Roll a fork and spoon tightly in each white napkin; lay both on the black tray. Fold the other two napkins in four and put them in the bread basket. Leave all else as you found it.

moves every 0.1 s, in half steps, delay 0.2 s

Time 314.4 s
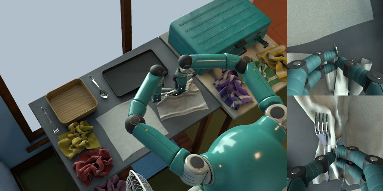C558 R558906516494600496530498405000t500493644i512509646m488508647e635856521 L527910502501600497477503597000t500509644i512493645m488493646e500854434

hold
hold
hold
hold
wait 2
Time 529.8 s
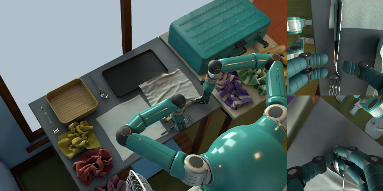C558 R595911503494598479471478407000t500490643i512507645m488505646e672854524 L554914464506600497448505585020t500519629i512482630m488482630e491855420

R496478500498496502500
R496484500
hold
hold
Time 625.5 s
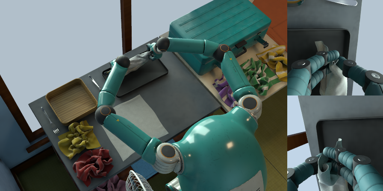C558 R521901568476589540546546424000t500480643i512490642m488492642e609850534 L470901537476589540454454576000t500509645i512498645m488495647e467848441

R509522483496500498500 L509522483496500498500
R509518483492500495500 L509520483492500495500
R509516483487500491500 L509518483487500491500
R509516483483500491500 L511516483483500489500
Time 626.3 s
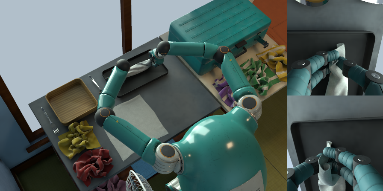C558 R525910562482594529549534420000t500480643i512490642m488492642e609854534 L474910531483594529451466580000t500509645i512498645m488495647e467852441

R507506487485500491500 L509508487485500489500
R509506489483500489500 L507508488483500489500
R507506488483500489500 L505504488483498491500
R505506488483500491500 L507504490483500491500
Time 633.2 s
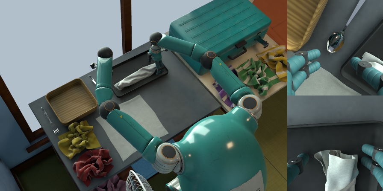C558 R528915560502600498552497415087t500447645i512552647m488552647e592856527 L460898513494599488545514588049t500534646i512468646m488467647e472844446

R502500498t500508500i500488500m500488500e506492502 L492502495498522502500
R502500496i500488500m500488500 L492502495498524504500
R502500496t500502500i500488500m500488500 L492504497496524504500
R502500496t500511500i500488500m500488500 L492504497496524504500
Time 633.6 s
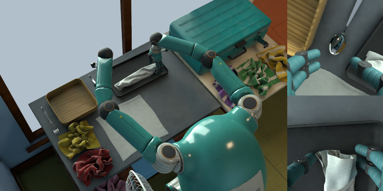C558 R528915560502600498552497415062t500461645i512539647m488539647e593855527 L458898512491599487556516581049t500534646i512468646m488467647e471844445

R502500496t500512500i500495500m500495500 L494504498498524502500
Rt500504500m500499500 L494502496498524502500
R502500496t500505499i500493499m500493499 L496504498498524502500
R502500496t500503500i500498500m500498500 L496504500498522504500
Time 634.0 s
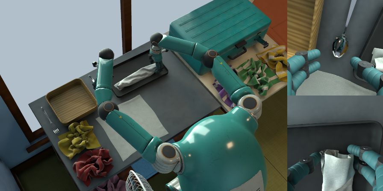C558 R528915559502600498552497415041t500470646i512528647m488528647e594855528 L457899512486598487570519569049t500534646i512468646m488467647e470844445

Rt500508499i500494499m500494499 L498506500498516502500
R502500498t500502500i500501500m500501500 L498506500
R502500496 L498506498500504500500
R502500496 L498506500500504500500
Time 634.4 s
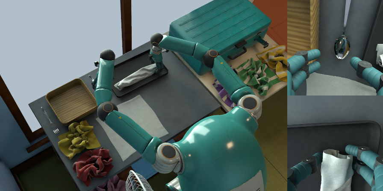C558 R529915558502600498552497415033t500474645i512524646m488524646e595855528 L456899511483598488578521559049t500534646i512468646m488467647e470844444

R502500496 L498508500500504500500
R502500496 L500510500
R502500496 L500510500500502500500
L500510500500504500500
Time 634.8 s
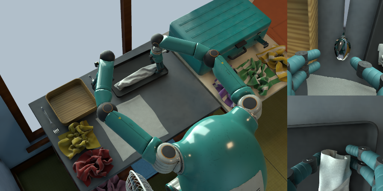C558 R529915558502600498552497415035t500474645i512526646m488526646e596855529 L456901511483598488580521557049t500534646i512468646m488467647e469845443

hold
hold
hold
Rt500491500i500509500m500509500 L500512500
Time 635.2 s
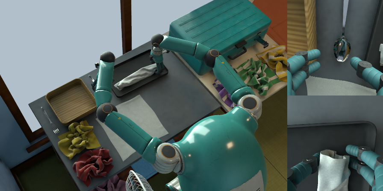C558 R529915557502600498552497415035t500474645i512526646m488526646e597855529 L456903511483598488581521555049t500534646i512468646m488467647e469846443

Rt500482500i500517500m500517500 L500524500
R500498500t500475500i500525500m500525500 L500530498
R500496500498502500500t500473500i500528500m500528500 L500526498500498500500
R500492500t500472500i500526500m500526500 L500522500
R500490500500500500500t500475500i500520500m500520500 L500520500
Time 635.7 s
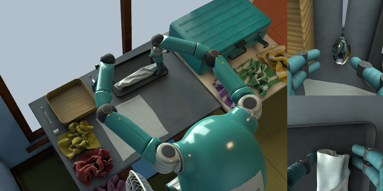C558 R529915557502600498552497415064t500459645i512539647m488539647e597855529 L456907511483598488581521555049t500534646i512468646m488467647e469848443

R500484498t500484500i500517499m500515500 L500520500
R500476498i500511499m500514498 L500518500
R500470498m500511498 L500514500
R500466500m500505499 L500512500
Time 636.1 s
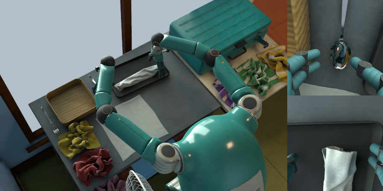C558 R529912557502600497551497414122t500428646i512567647m488566647e597854529 L456911511483598488580521556049t500534646i512468646m488467647e469850443

R500462498m500499500 L500510500
R500460498m500497501 L500510500
R500474498
hold
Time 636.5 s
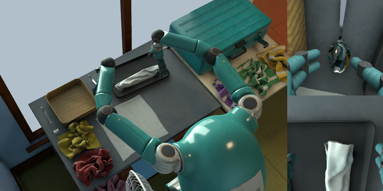C558 R529905557501600497551497414126t500426646i512574646m488576646e597851529 L456914511483598488580521556049t500534646i512468646m488467647e469851443

hold
R502494480 Lt500496500i500504501m500505500
R505488458 Lt500495500
R506488448 Lt500495500i500505500m500505500
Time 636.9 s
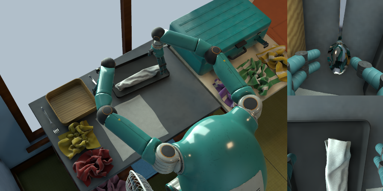C558 R529902557502600497551497414126t500426646i512574646m488573647e597849529 L456915511483598488580521556049t500534646i512468646m488467647e469852443

R504490448e519492508 Lt500495500i500506500m500506500
R502492444 Lt500495500i500506500m500506500
R500492442 Lt500495500i500505500m500506500
R499496438 Lt500495500i500506500m500506500
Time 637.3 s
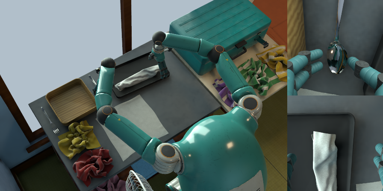C558 R530900547501600497551497414126t500426646i512574646m488573647e601848531 L456915511483598488580521556039t500529646i512473647m488473647e469852443

R499498436 Lt500495500i500506500m500506500
R495500429 Lt500495500i500505500m500506500
R492502423 Lt500495500i500506500m500506500
R487506413e483500493 Lt500495500i500506500m500506500
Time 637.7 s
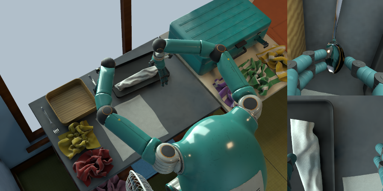C558 R530898533501600498551497414126t500426646i512574646m488573647e603848532 L456915511483598488580521556026t500523646i512479647m488480647e469852443

R485508405e471500488 Lt500495500i500506500m500506500
R482510400e463502483 L500498500t500495500i500506500m500506500
R481514402 Lt500495500i500506500m500506500
R481516408 Lt500495500i500506500m500506500
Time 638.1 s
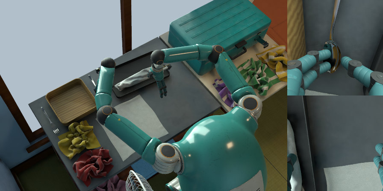C558 R528899515501600498551497414126t500426646i512574646m488573647e599848530 L456915511483598488580521556014t500517646i512486647m488486647e469852443

R482516416 Lt500495500i500506500m500506500
R485516431 Lt500499499i500501499m500502499
R488516443500498500500 Lt500492496i500506497m500506497
R491518457 Lt500485492i500511494m500511494
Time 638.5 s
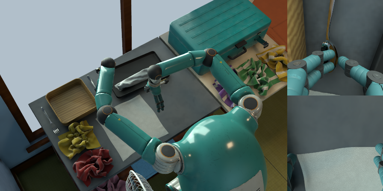C558 R523903495501600498551497414126t500426646i512574646m488573647e590850526 L456915511483598488580521556003t500512646i512492647m488492647e469852443

R494520467 Lt500480489i500515492m500514492
R498524474 Lt500482491m500514493
R498528478 Li500515493m500514493
R497530484
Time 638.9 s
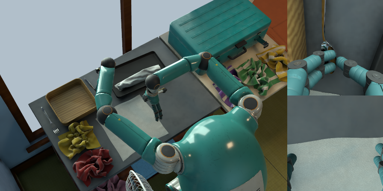C558 R521906485501600498552497415126t500426646i512574646m488573647e585852522 L456914511483598488580521556000t500509644i512493646m488494646e469851443

R497530490
R498518496
R500506498
hold
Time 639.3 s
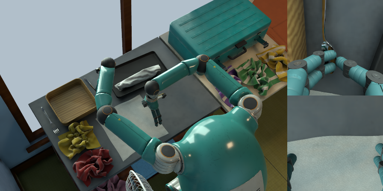C558 R521913482501600498552497415126t500426646i512574646m488573647e583856521 L456914511483598488580521556000t500509644i512494646m488494646e469851443

hold
R500504502
R500506502
R500508500502500500500
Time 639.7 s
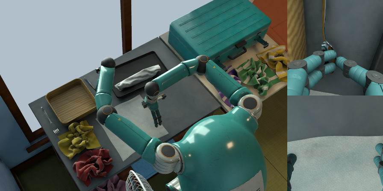C558 R521913481501600498552497415126t500426646i512574646m488573647e583857521 L456914511483598488580521556000t500509644i512494646m488494646e469851443

R500508500
R500510500502500502500
R500508500
hold
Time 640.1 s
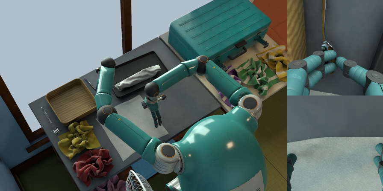C558 R521915481501600498552498415126t500426646i512574646m488573647e583857521 L456914511483598488580521556000t500509644i512494646m488494646e469851443

R500502500
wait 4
R500502500
R500504500
R500504500
hold
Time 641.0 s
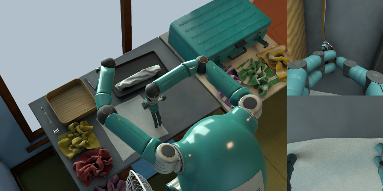C558 R521916481500600499552499415126t500426646i512574646m488573647e583858521 L456914511483598488580521556000t500509644i512494646m488494646e469851443

hold
R506504504
R515502509
R527502516
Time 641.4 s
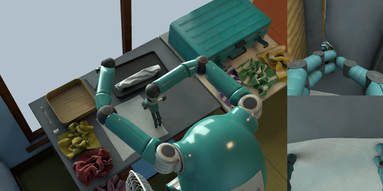C558 R521916481500600499552499415126t500426646i512574646m488573647e583858521 L456914511483598488580521556000t500509644i512494646m488494646e469851443

R534502523500502498500t500501500
R538502525
R542502525
R542502525498502500500
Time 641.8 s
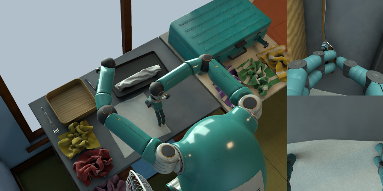C558 R527917485500600500552500414126t500425645i512574646m488573647e588858524 L456914511483598488580521556000t500509644i512494646m488494646e469851443

R540502523
R540502523i500499501
R540502525
R542502525t500502501
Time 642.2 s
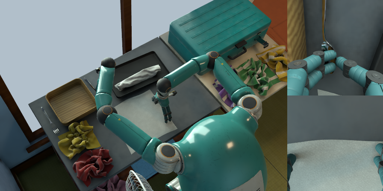C558 R536917490500600499551500414126t500425645i512574646m488573647e597859529 L456914511483598488580521556000t500509644i512494646m488494646e469851443

R542504525
R540502523500502498500i500498500
R540502523
R540504525
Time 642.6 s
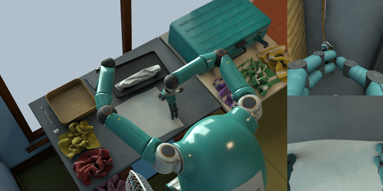C558 R545916495500600499551500414126t500426645i512574647m488573647e607859533 L456914511483598488580521556000t500509644i512494646m488494646e469851443

R540502525
R540502525
R540502523498502500500
R542502523
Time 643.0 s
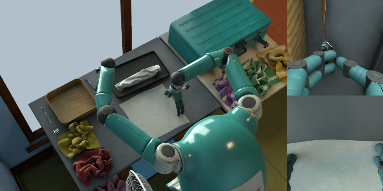C558 R553916500500600500550500414126t500426645i512572646m488573647e616858536 L456914511483598488580521556000t500509644i512494646m488494646e469851443

R542504525
R540502525i500501500
R540502525500502498500
R540504523
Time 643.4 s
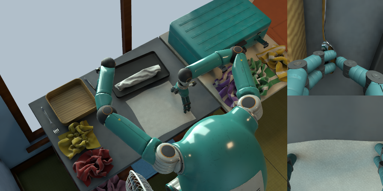C558 R561916504500600499550500413126t500426645i512572646m488573647e628857537 L456914511483598488580521556000t500509644i512494646m488494646e469851443

R540502525
R540502525
R540502525
R540502525498502500500
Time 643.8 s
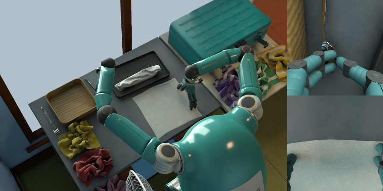C558 R571916510500600500549500413126t500426646i512574646m488573647e638856537 L456914511483598488580521556000t500509644i512494646m488494646e469851443

R540502525i500499501
R536502521
R529502516i500499500
R517502511i500499500
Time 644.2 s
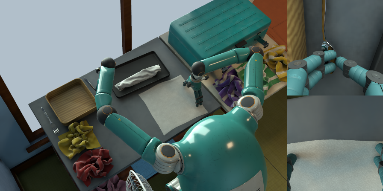C558 R579916515500600499548500412126t500426646i512574647m488573647e649854535 L456914511483598488580521556000t500509644i512494646m488494646e469851443

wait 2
R500504500
hold
R500498500t500501501 L500498500
R500492500 L500494500
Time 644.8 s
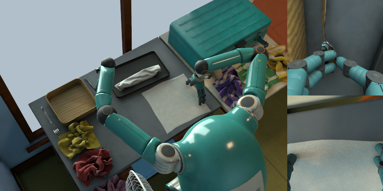C558 R583916517500600499548500412126t500426645i512573647m488573647e654853534 L456914511483598488580521556000t500509644i512494646m488494646e469851443

R500484500500502498500 L500488500500500498500
R500478500 L500484500
R500474500t500499499 L500482500
R502472502498498500500 L502480500
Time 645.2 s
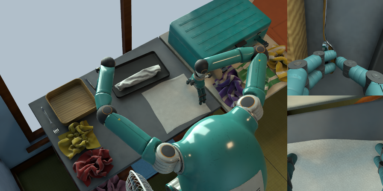C558 R583914517501600500548499412126t500427646i512573647m488573647e654852534 L456913511483598488580520556000t500509644i512494646m488494646e469851443

R504468504 L502474502
R506466506498496500500 L502470500
R510462507498496498500 L504468500
R511458509 L504464500
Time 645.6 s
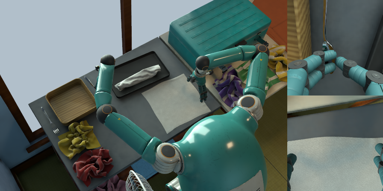C558 R583908517501600499549498413126t500426645i512573647m488573647e655849534 L456908511483598488580520556000t500509644i512494646m488494646e469849443

R513454509500498500500 L504460500
R515452511498496500500 L504456498
R511462509 L504464498
R506482504
